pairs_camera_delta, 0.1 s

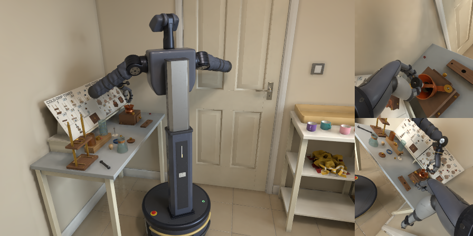R -31 -229 1952, 3 93 36, -99 7 -11, 96, tips 15 -12 123, 21 106 124, 4 106 125, -13 107 122, -28 104 102. L -410 -151 2038, 3 94 35, -48 32 -82, 25, tips 16 -26 124, 24 -66 125, 6 -66 125, -10 -43 56, -22 -42 51. Base. Camera 1541, -3 -93 -36

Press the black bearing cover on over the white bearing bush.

R: position x=+0 y=+0 z=+0 index index_x=+0 index_y=+0 index_z=+0 | L: position x=+0 y=+5 z=+2 grip=-15 thumb thumb_x=+3 thumb_y=-30 thumb_z=-11 index index_x=-3 index_y=+16 index_z=-5 middle middle_x=+0 middle_y=+13 middle_z=-6 ring ring_x=+0 ring_y=+0 ring_z=+0 little little_x=+0 little_y=+0 little_z=+0 | base forward=+0 left=+0 turn_left=+0.0
